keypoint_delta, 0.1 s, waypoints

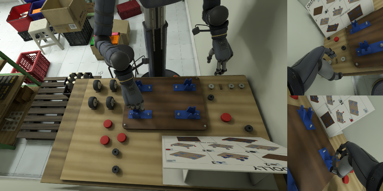R -92 597 299, -9 100 -4, 44 1 -90, 10, tips 18 29 107, 18 64 108, 6 44 64, -10 42 58, -22 41 52. L 280 575 480, 0 100 2, -27 -2 96, 63, tips 15 -8 124, 21 -85 125, 4 -86 125, -9 -33 67, -20 -34 61. Camera 1548, -9 86 50, 99 11 0

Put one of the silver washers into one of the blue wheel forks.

R544545482504501487498501507t500502498i500497498m500500500r500500500l501499501 L500500500499500505501500496t500501500i500500500m500500500r500500500l501500500
